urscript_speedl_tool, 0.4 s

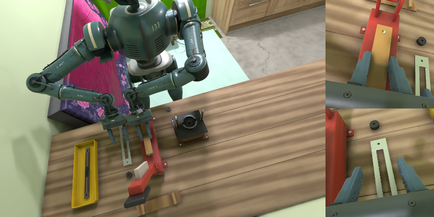R -310 732 274, 18 64 -74, -97 -1 -25, 58. L -174 702 270, 19 66 -73, -97 1 -24, 30. Base. Camera 803, -11 85 51, 99 13 0

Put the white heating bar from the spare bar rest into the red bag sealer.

speedl(in_tool([0.000, 0.000, 0.000, 0.00, 0.00, 0.00]), a=5) # right
rq_move(121) # right
speedl(in_tool([-0.016, 0.000, 0.015, 0.00, 0.00, 0.00]), a=5) # left
rq_move(205) # left
set_base([0.000, 0.000, 0.000])
